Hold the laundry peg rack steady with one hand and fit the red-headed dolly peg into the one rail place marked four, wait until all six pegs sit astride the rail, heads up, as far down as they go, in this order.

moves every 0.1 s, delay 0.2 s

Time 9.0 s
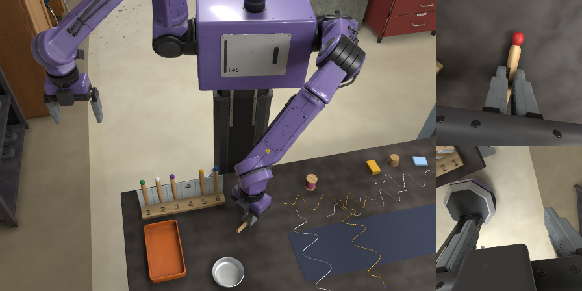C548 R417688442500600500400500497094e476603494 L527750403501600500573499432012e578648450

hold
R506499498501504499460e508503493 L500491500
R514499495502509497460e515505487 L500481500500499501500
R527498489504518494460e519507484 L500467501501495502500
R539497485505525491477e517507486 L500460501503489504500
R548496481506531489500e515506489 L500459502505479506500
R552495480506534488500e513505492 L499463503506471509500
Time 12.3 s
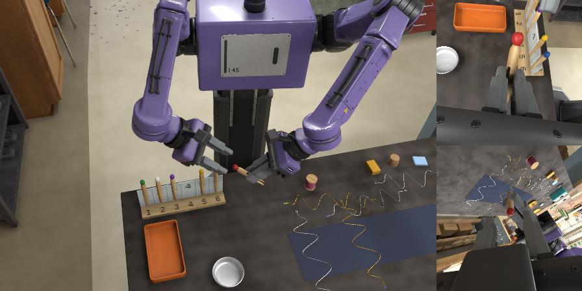C548 R510690406572569502529467590038e484611477 L524704407430572498497500600012e608623465

R511511501
R518517502e501503495
R521521502e501504493
R521521502e499504493
R516516501e497503494
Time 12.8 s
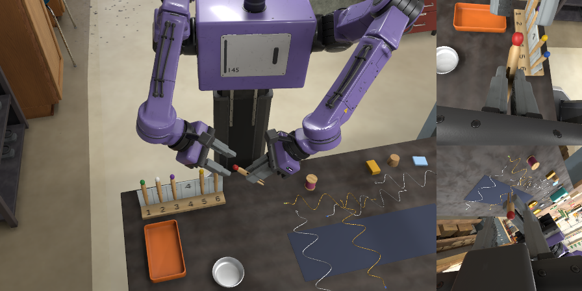C548 R513693407572570502529467590038e485612476 L524704407431572498497500600012e608623465

R511510501e494502496
R506505501e494500497
R503502500e496500498
R501501500
hold
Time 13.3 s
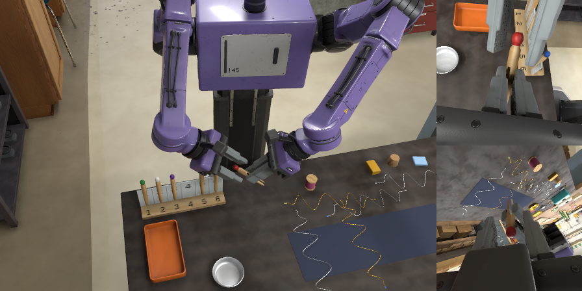C548 R519699407572569502529467590038e484613474 L525705407431572498497500600012e608624465

R500500500500499501462
hold
hold
hold
hold
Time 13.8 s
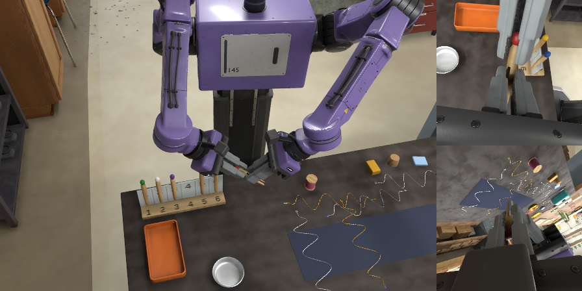C548 R520699407571570503528467590012e483613474 L525705407431572498497500600012e608623465

hold
L500500501500500500533
hold
hold
hold
R499498500 L502498500500500500540
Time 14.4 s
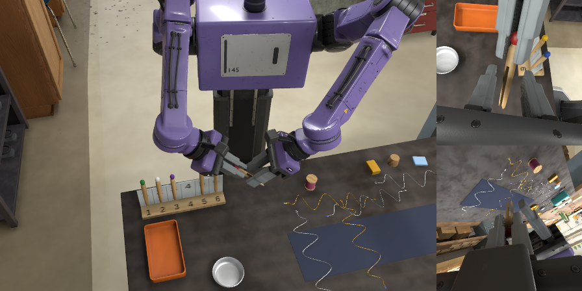C548 R520699407571570503528467590012e483613474 L524705407430572498497500600036e608623465

R498495500 L505495500500500500540
R495490500 L509490501500500500519
R491485500499498502500 L514485503
R485485498497495507500 L512486507500499500500
R477488496494489514500 L505493514500497500500
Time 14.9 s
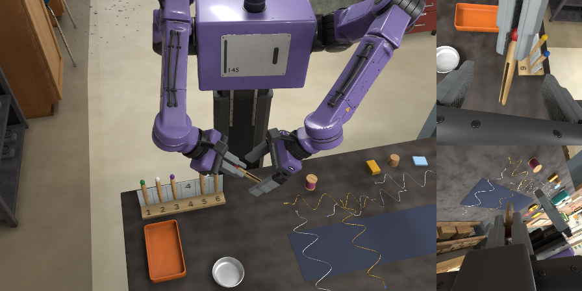C548 R519698407571570503528467590012e483612475 L526703407430572498497500600094e609623466

R471494494492483520500 L492503521500495500500
R465499492490479526500e511502501 L481513527500494500500
R462502490489476529500e506502500 L473520530500493500500
R460503489488475531500e501500501 L470524532500493500500
R460503488487475531500e500499502 L470524533500493500500
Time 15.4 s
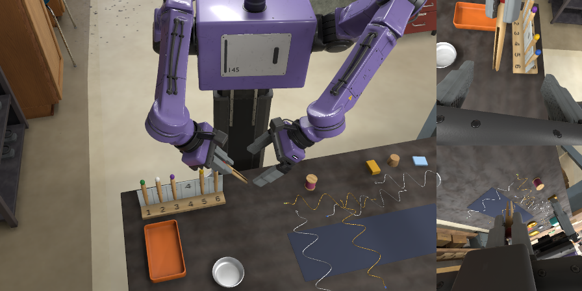C548 R510694405555583507518480596012e485612476 L526701413430572494492500600094e611619471

R461502488488476531500e502498504 L471522532500493500500
R466501488489479527500e504498504 L476519528500494500500
R474500491491484521500e504498504 L481515522500495500500
R483500493494489514500e502499503 L488510514
L494505508500498500500
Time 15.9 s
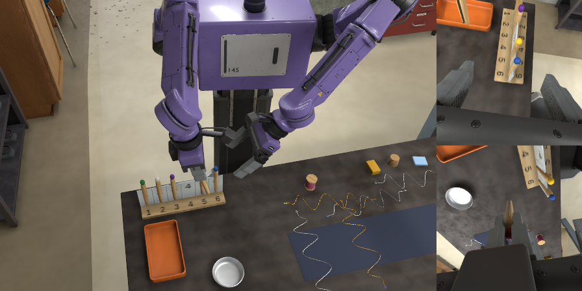C548 R493695401513599504489497599012e486611477 L514711426431572487482500598094e606619470

R497500499 L498502503
hold
hold
R499502505500499500500 L499508499
R498505510500498500500 L497518498
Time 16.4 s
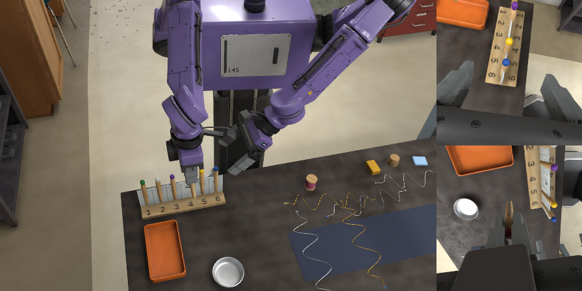C548 R489695399500600500480500598012e486611478 L511713430432572485479500598094e604619469

R496509520500496500500 L495536497
R494513528500495500500 L493549496
R493515534500494500500 L491558496501500500500
R492516536501494500500 L490558495
R493515534501495500500 L489551496
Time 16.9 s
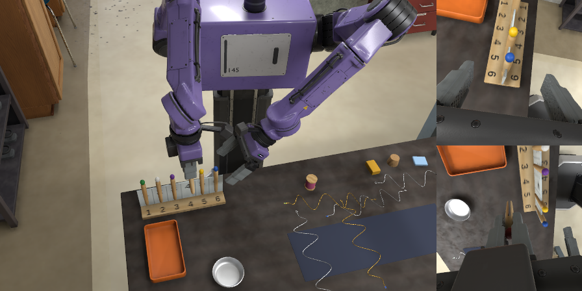C548 R488698406500600499476501597012e486609482 L509725429432572486479500598094e604627461

R493514530501496500500 L489542497
R494513525 L491530498
R495511520 L494520499
R496508515 L497512499
R498506510 L498506500
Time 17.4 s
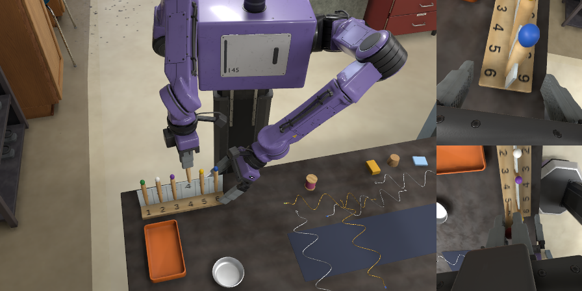C548 R485704419500600500469500595012e485605490 L505744427432572486479499598094e601645450

R499503506
hold
hold
L500500500500500500460
R500500500 L500500500500500500460
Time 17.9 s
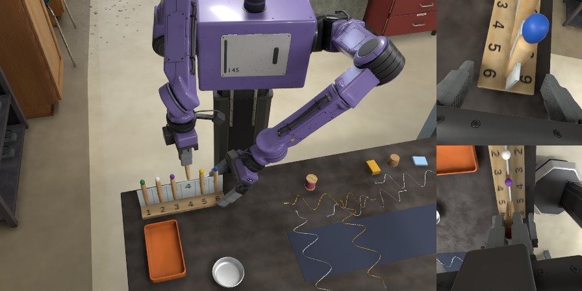C548 R484706422500600500469500595012e485605492 L504746427432572486479499598094e601648448

L500500500500500500460
L500500500500500500490
L500500500500500500490
L500500500500500500490
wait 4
R499500501
R497501501
R497503501
R497505501
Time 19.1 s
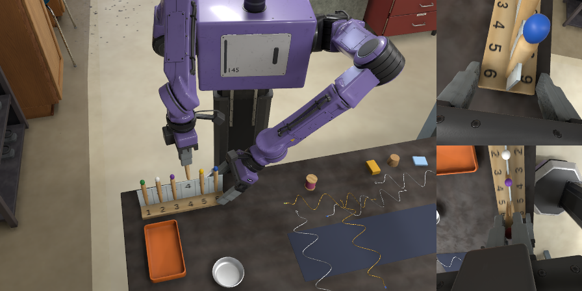C548 R484706422500600500469500595012e485605492 L504746427432572486479499598079e601648448

R499506501
R499507500
R500507500499500501500
R500508500
R500507500
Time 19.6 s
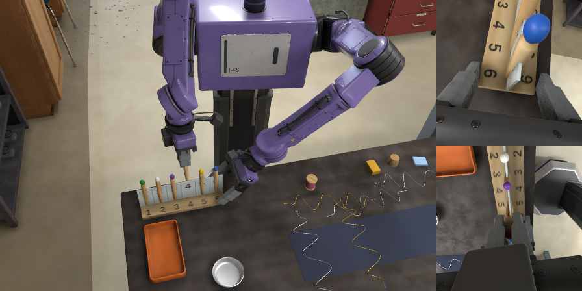C548 R483708423500600500469500595012e484605491 L504746427432572486479499598079e601648448

R500507500
R500507500
R500508500
R500508500
R500507500
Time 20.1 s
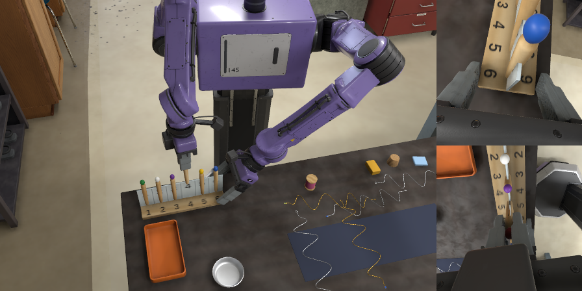C548 R483711422499600499469500595012e485606490 L504746427432572486479499598079e601648448

R500507500
R500507500
R500508500
R500507500
R500507500
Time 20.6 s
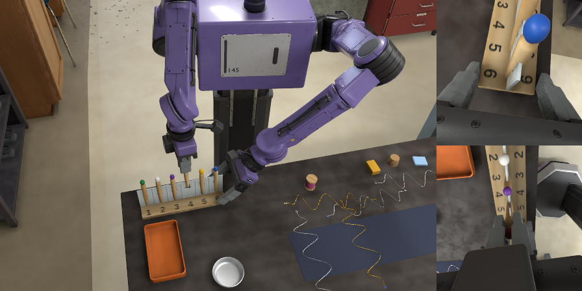C548 R483715422499600499469500595012e485606488 L504746427432572486479499598079e601648448

R500507500
R500508500
R500507500
R500507500
R500507501
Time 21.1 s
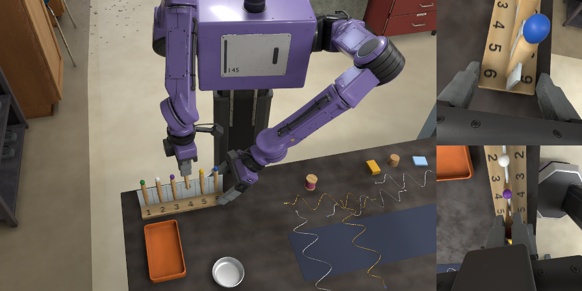C548 R483718422499600499469500595012e485607486 L504746427432572486479499598079e601648448

R500508500
R500508500
R500507500
R500507500
R500507501
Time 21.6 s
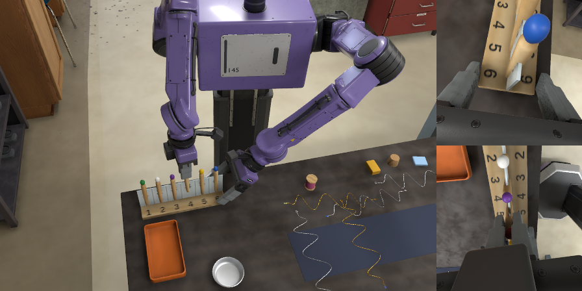C548 R483721422499600499469500595012e486608484 L504746427432572486479499598079e601648448

R500507500
R500507500
R500507500
R500507500
R500507500
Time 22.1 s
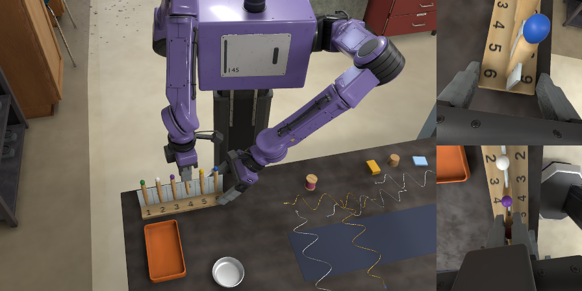C548 R483724422499600499469500595012e486609482 L504746427432572486479499598079e601648448

R500507500
R500508500
R500508500
R500507500
R500500500
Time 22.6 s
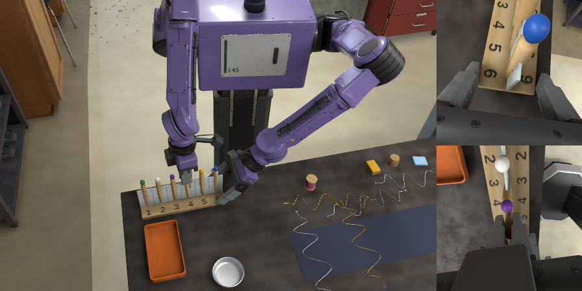C548 R483727422499600499469500595012e486610479 L504746427432572486479499598079e601648448

hold
hold
hold
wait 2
R500500500500500500528
hold
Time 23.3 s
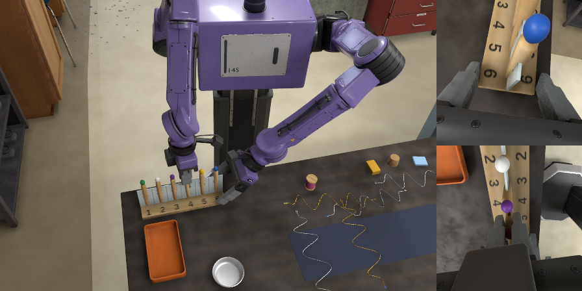C548 R483727422499600499469500595012e486610479 L504746427432572486479499598079e601648448

hold
hold
R500498501
R500494501
R500487500
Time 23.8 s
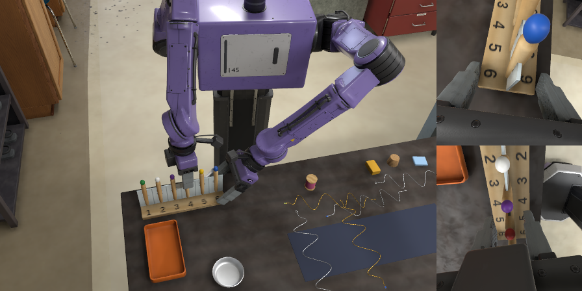C548 R483727422499600499469500595040e486610479 L504746427432572486479499598079e601648448

R499477500
R496468499501500500540 L500500500500500500515
R488463497500501500540
R479463494500500500540 L501499500
R467466492500500500518 L503495501
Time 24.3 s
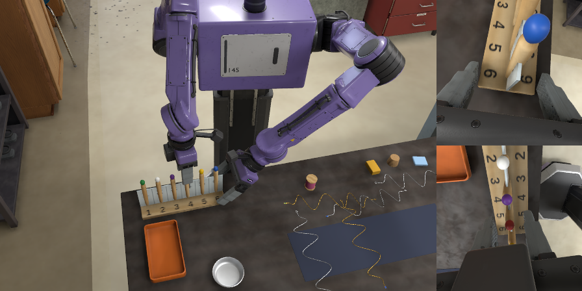C548 R483722422499600499469501595040e486608484 L504746427432572486479499598082e600648448

R459469490 L507490502
R454470489 L514480504
R456473490 L520470506
R463477492 L525459510
R473483494 L527452514
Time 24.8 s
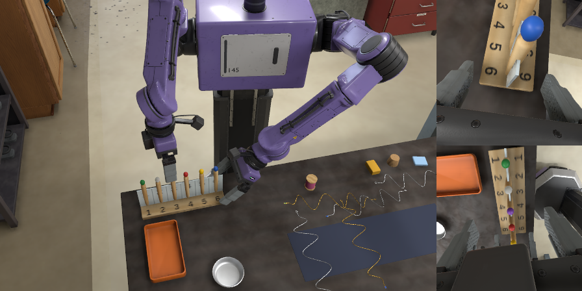C548 R470706419500600499469501595094e479605489 L506744427432572486479499598094e602646450

R484490497 L526447517
L524449518
L518457516
L513470512
L507483506
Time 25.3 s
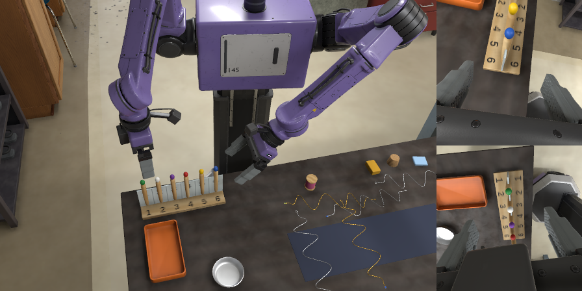C548 R459700417500600500469500595094e473604489 L517724433432572485479500598094e611627463

R500500499
L501498500
hold
hold
hold
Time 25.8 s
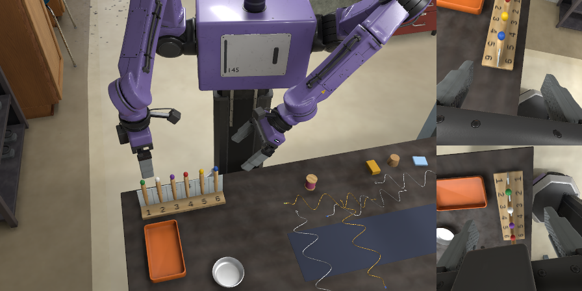C548 R459700417499600500469500595094e474604489 L520716435432572486479499598094e614620470

hold
hold
hold
hold
hold
